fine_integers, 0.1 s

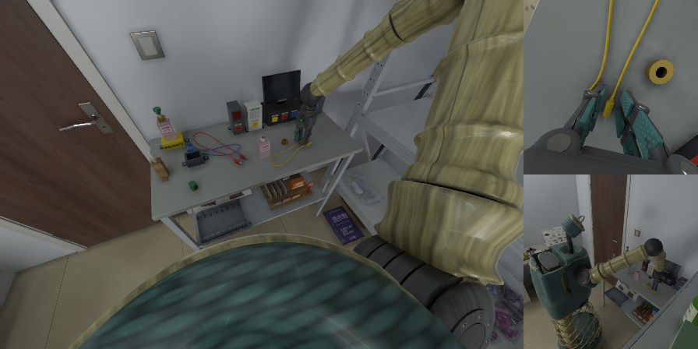R 702 -452 26, 0 0 -100, 92 40 0, 28. Base. Head -20 52. Camera 122 -26 613, 58 -21 -79, -34 -94 0
70175,-45174,2643,17234,26230,-39,2780,0,0,0,-3473,9079

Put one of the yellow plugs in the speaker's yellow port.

70211,-45161,1652,17338,26335,-82,2780,5,0,-1,-3467,9065
